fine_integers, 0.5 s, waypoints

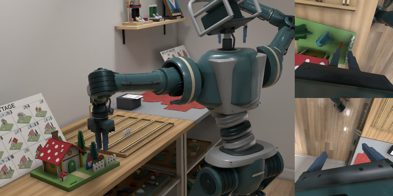R 361 -328 1257, 1 -1 -100, 58 82 0, 110. L 282 440 896, 0 0 -100, -93 -37 0, 25. Base. Camera -1140 1046 1510, 83 -49 -26, -51 -86 -3
36114,-32793,125745,9468,29886,-56,11000,28186,44014,89567,26021,-17589,69,2468,0,0,0

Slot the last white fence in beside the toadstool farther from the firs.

36128,-32801,125737,9470,29888,-51,11000,41866,30320,90836,26578,-16705,9,2468,9,-5,1
